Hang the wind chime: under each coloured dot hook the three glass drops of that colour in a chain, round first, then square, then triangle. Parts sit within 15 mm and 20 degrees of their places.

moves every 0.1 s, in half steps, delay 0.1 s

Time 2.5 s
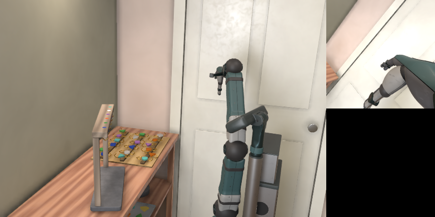C517 R574604689494588547499452588096t515488623i521606624m504606625e584653602

hold
R500498500
R500490500e500492500
R500482500e501480498
R500472500e501470498
R500464500e501464498
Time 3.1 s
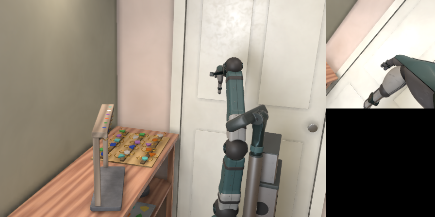C517 R574602689494588548499452588096t515488623i521606624m504606625e584651602

R499456502e499458502
R500448500e499454510
R500444500e498452518
R500452500e499454508
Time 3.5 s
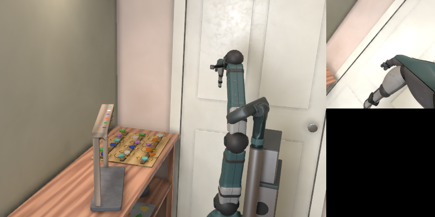C517 R574593689494588548499452588096t515488623i521606624m504606625e584643603

R500458500e500456500
R500458500e501458498
R499456502e499456502
R499458502e501456498
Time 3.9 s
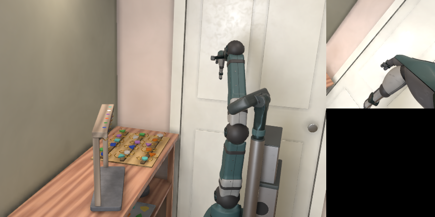C517 R574583689494588547499452588096t515488623i521606624m504606625e583633605

R500456500e501456498
R500454500e500456500
R500456500e501456498
R500456500e500456500
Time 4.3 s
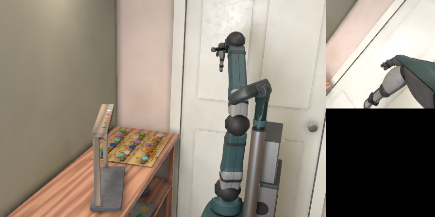C517 R574574689494588548499452588096t515488623i521606624m504606625e583624605

R500456500e501456498
R500456500e500456500
R500458500e501458498
R500456500e499458502
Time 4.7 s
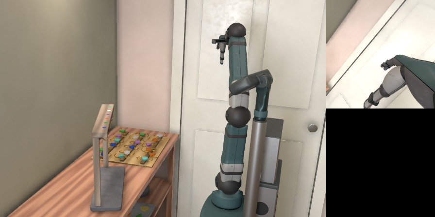C517 R574564689494588547499452588096t515488623i521606624m504606625e583613605

R500458500e501458498
R500458500e501458498
R500458500e501458498
R500458500e500458500
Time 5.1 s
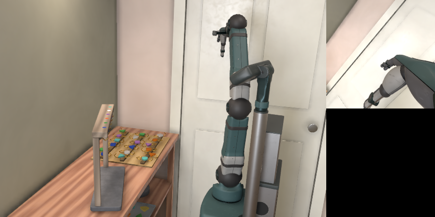C517 R574556689494588547499452588096t515488623i521606624m504606625e583606605

R500460500e501458498
R500458500e501458498
R500456500e500456500
R499456502e501456498
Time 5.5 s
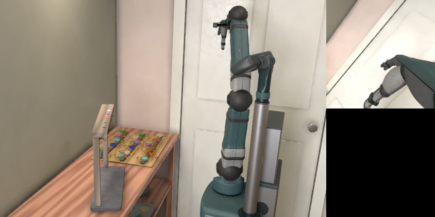C517 R574547689494588547499452588096t515488623i521606624m504606625e583598605

R500458500e499456496
R500462500e501458492
R500468500e502460484
R500476500e501470485
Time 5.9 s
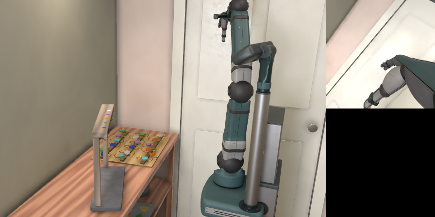C517 R574539689494588547499452588096t515488623i521606624m504606625e583589604

R500486500e501482492
hold
hold
hold
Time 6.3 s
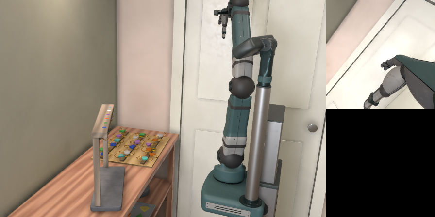C517 R574536689494588547499452588096t515488623i521606624m504606625e584584602

hold
hold
B493500500
B480500500
B468500500
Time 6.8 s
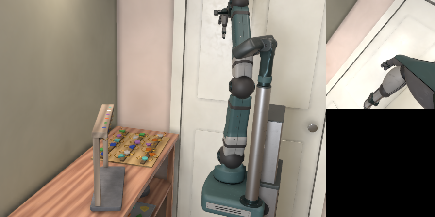C517 R575536689494588547499452588096t515488623i521606624m504606625e584584602

B467500500
B478500500
hold
hold
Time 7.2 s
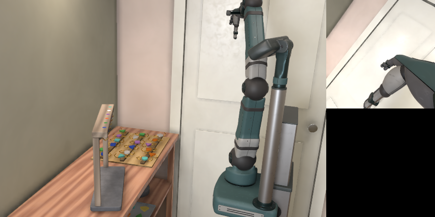C517 R587535685494588548499452588096t515488623i521606624m504606625e596584597

hold
hold
hold
hold
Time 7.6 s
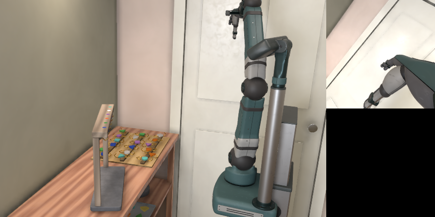C517 R586535685494588548499452588096t515488623i521606624m504606625e595584598

hold
Ri499500500m500491500
Ri497500500m500470494
Ri495500500m501447474
Ri495500500m502448453
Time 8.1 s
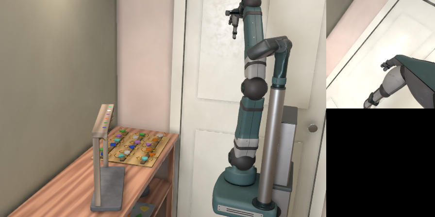C517 R586536685494588548499452588096t515488623i520606624m504595625e595584598

Rm502468456
Rm501489473
hold
hold
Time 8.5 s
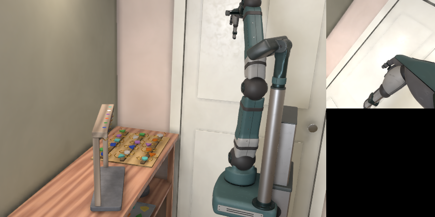C517 R586535685494588548499452588072t515488623i515605624m506544577e595584598

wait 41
R497502501t500501501i500498501
R485512501496494501500t500511502i500483502
R470524502489488500500t500511501
R447542505483480500500t500513501
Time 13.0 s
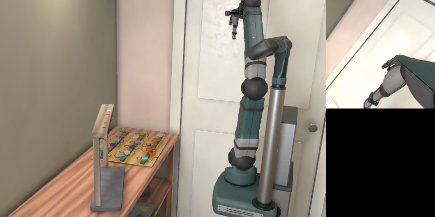C517 R585536685493588546498453588068t515490624i515601625m506543575e596584597

R426558506477474500500t500509500i500491499
R407574505473468499500i500490500
R394586505471466498500t500503498i500489500
R387594502472466496500t500508499i500489500
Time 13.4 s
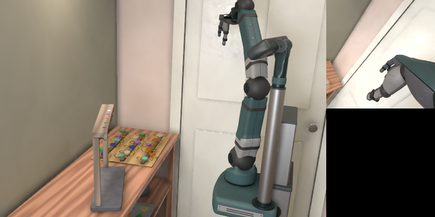C517 R571548686487594531482467593045t515504625i515584625m506543575e599584598

R383594501474468495500t500511500i500495500
R384596499476470496500t500512500i500496500
R382598498479472495500t500511500
R385600495482474496500t500506499i501489498m500500499
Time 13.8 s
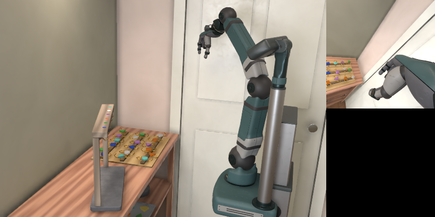C517 R546570686486599508458487590029t515515624i515574626m506543575e602584603

R386600493486476497500t500502500i500499500
R388602492490478499500t500505499i500494499
R391604491494480500500t501516497i501487497m500500497
R394606488497482503500t500501500i499503500m500500501
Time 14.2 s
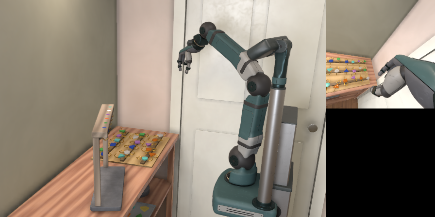C517 R524590685489599497444496583020t515521624i516569625m506543574e601583607

R395608484498484506500
R397608485500484506500
R397608487502484507500
R397606487502484507500
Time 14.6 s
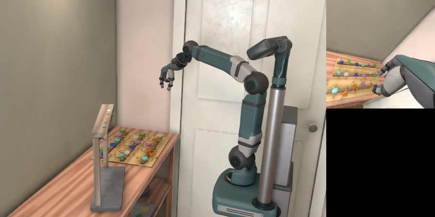C517 R506610682487599494436496576020t515522624i515572625m506543574e599583610

R395606484502484505500
R395604486501484504500
R395604486501486503500
R392604487501486503500
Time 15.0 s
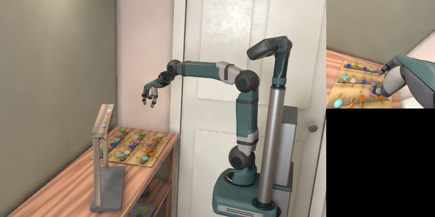C517 R486631680485599494427493569022t515521624i515573625m506543575e591583617

R390602487502484501500
R388600486503484499500
R388598486503484499500
R390598487503484497500
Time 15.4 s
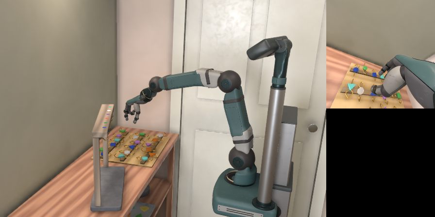C517 R464652678487599493420494560022t515521624i515573625m506543575e573586626

R394596488503484497500
R404590489503488497500
R419582490501490498500
R437570492503492499500
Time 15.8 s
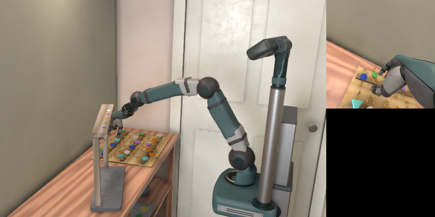C517 R443671675491599494414496551022t515521624i515573625m506543575e552596633

R455558497502494501500
R473544497
R486530497500498500500
R494516498
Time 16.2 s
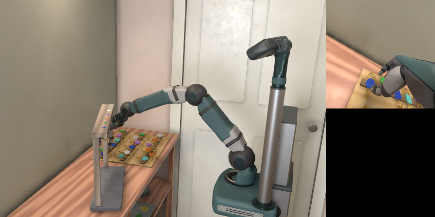C517 R433683674492600494412496547022t515521624i515573625m506543575e542604636

hold
hold
hold
R499508497
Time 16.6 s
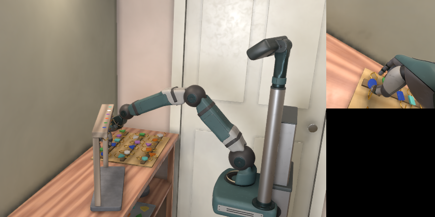C517 R432686674493600494412496547022t515521624i515573625m506543575e541605636

R498518495
R498526493
R499526496500498500500
R499524496
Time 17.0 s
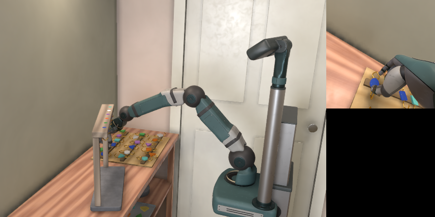C517 R432689673493600494412496547022t515521624i515573625m506543575e540606636

R499522497t500505500i500495500
R500516500t500501500i500498500
R500508500t500503500i500496500m500500498
R500504500t500508500i500495500m500501500
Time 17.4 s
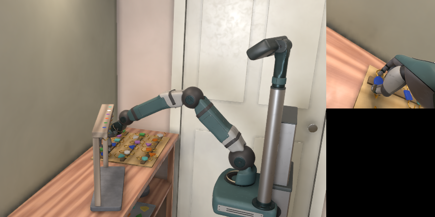C517 R432693672493600494411496546018t515524624i515570625m506543575e539607636

hold
Rt500503500i500495500m500500501
Rt500500499i500497499
Rt500501499i501496499m500500497
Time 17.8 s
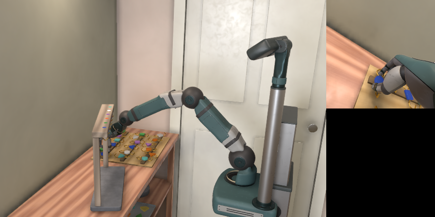C517 R432693672493600494411496546014t515527625i515568626m506544574e539607636

Rt500504499i500494499m500500497
R500498500i500495499m500500497
R502488501m500500497
R505476498501500503500t501505499m500500497
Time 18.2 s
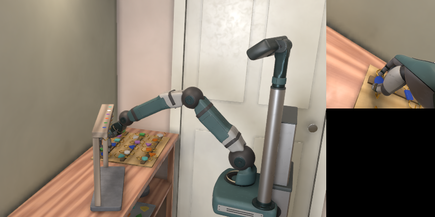C517 R432693672493600494411496546014t515526624i515566625m506544571e538607636

R514460490502500507500
R526450480501500509500
R544446465503502516500
R562448450504502525500
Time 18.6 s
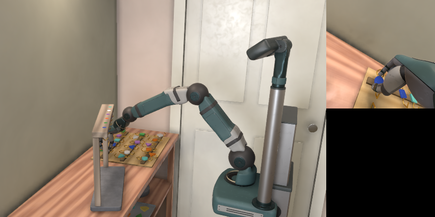C517 R435685670488599495412491546014t515526624i515566625m506544569e544602634

R584454432504500531500
R598460420504498537500
R602462409502496541500
R597462401500494542500
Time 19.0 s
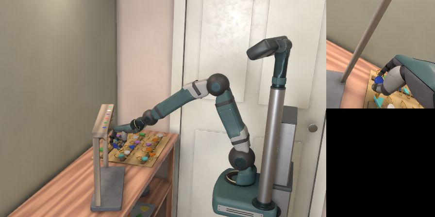C517 R452676656464593498417469546014t515526624i515566625m506544569e564589625

R581458391498490542500
R564454385495486538500
R542448377492480535500
R522444372491476533500
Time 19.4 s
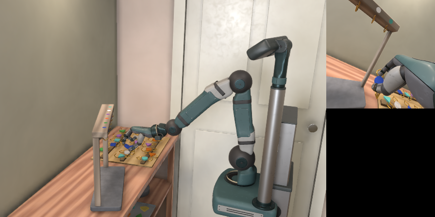C517 R467666634439579493426446540014t515526624i515566625m506544569e585583617

R507442371490474528500
R499440370490472528500
R499440370490472528500
R504442370491470531500
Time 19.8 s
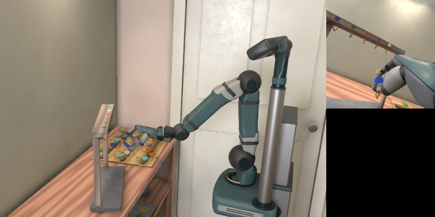C517 R469651605425561475434432530014t515526624i515566625m506544569e594583615

R512446371493470531500
R516450372493470531500t500504499
R512454383494472530500
R504460398494476528500
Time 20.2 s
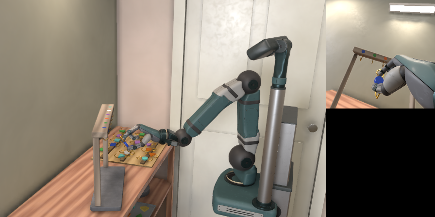C517 R472640581421543457445420522014t515526624i515566625m506544569e592583614

R494468415494482523500
R485476433494486517500
R481486457497492509500
R481492476498496506500
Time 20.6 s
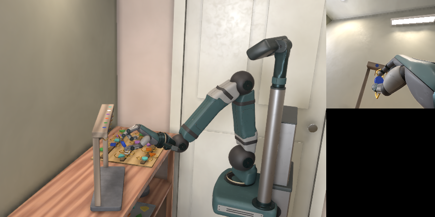C517 R469635567420532449453414519014t515526624i515566625m506544569e585583612

hold
R495500496
hold
hold
R494500498502500501500
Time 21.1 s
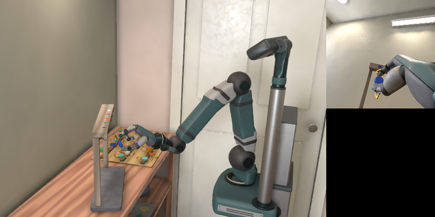C517 R468634566420531448454413519014t515526624i515566625m506544569e583584611

R488500498503500503500
R482500496502502505500
R479502495502502505500
R479502495504502508500
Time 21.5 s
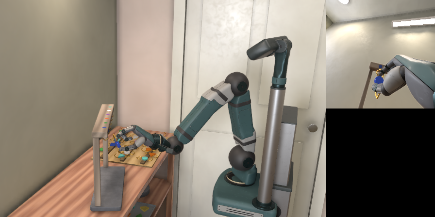C517 R465634565419529449457412518014t515526624i515566625m506544569e579584610

R479504495504502508500
R479504495501502509500
R480508495499502510500
R482512496499502515500
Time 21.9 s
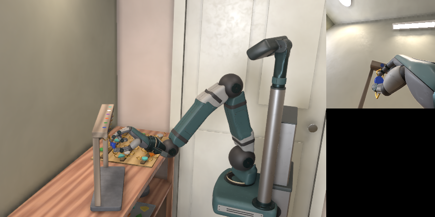C517 R461635564417526450462409517014t515526624i515566625m506544569e574585608

R484516498498502518500
R484518498496502522500
R485516499496502522500
R489512500498502518500
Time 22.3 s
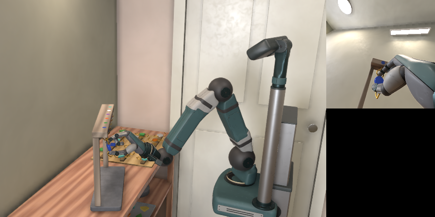C517 R457638564414514451474405519014t515526624i515566625m506544569e563589605

R493508502499502515500
hold
hold
hold
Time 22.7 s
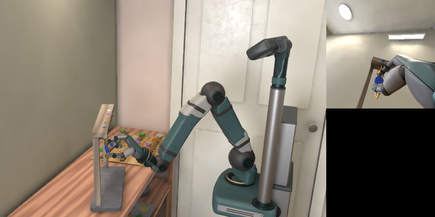C517 R456639564412506452482404520014t515526624i515566625m506544569e556593602

Rt499505499
Rt500504500i501497500
Rt500501500i500499500
Rt501499500i500501500
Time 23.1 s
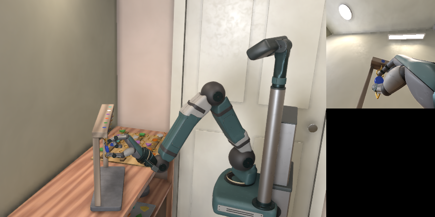C517 R456639564412506452482404520014t514526624i515566626m506544569e556593602

Rt501497500i500503500
Rt501497500
hold
hold
